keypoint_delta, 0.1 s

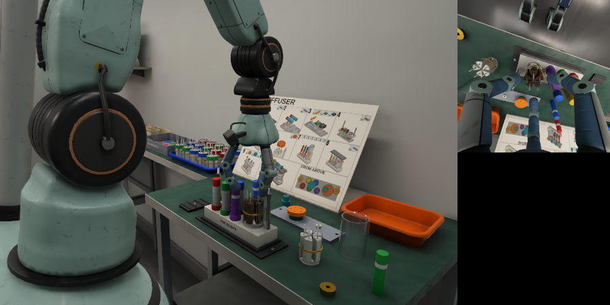R 52 233 632, 0 100 0, -46 0 89, 50, tips 0 -33 146, 29 17 146, -29 16 146. Base. Camera 360, 0 25 97, 100 0 0

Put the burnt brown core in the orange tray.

R500517500498501504503501496t500500500i500499500m500500500
